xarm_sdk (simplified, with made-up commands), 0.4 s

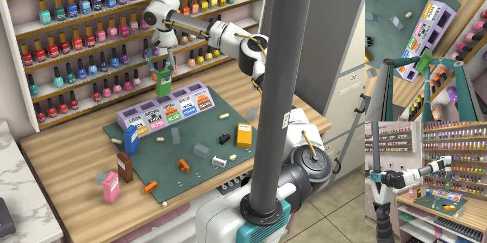R 767 -280 185, 3 0 -100, 100 -4 3, 23, tips 0 -24 199, 10 11 197, -10 11 197. Base. Camera -329 477 1192, 58 -45 -68, -59 -81 4
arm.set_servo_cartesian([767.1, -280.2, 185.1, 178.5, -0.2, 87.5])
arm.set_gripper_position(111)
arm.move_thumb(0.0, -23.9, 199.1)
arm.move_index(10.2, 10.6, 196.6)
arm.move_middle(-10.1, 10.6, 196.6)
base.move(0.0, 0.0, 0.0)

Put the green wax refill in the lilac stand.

arm.set_servo_cartesian([764.2, -280.8, 166.5, 178.6, -0.2, 87.0])
arm.set_gripper_position(39)
arm.move_thumb(0.0, -7.3, 194.8)
arm.move_index(2.0, 0.7, 192.2)
arm.move_middle(-2.0, 0.8, 192.3)
